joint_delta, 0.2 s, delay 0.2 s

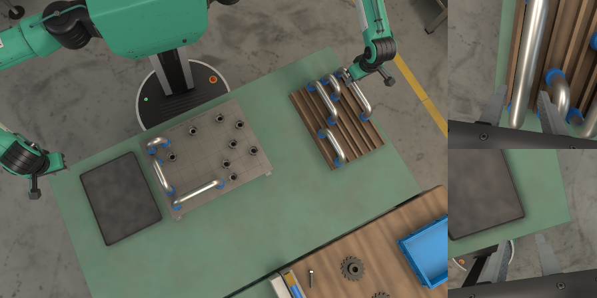R joints 83 85 -81 122 -89 93 -143, 432 -441 1038, -1 0 -100, 0 -100 0, 35. L joints 74 97 -84 103 90 -79 14, 405 632 966, -1 -1 -100, 14 -99 1, 42. Torso joints 673. Base. Camera 771 20 2081, -23 6 -97, 30 95 -1

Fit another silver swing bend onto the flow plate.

R500501500501500500500500 L485454495451493521497500 B500500500
